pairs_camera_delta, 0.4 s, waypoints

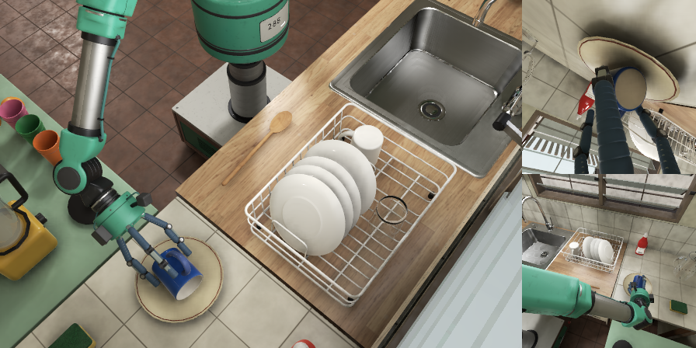R -201 216 1049, 67 73 13, -23 3 97, 99. Camera 1075, -3 -51 -86

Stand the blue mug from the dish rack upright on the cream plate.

position x=+15 y=+14 z=+3 rotation rx=+13.5 ry=-20.0 rz=+9.1
